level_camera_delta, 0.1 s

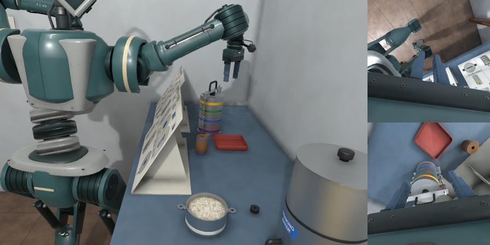R 215 221 1090, -1 100 1, -59 1 -81, 78. L -440 200 1091, 0 100 -1, 70 1 71, 18. Base. Camera 521, 2 38 93, 100 -5 0

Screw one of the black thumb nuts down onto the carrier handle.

R520525448499502500497 L500500500500500500500 B500500500
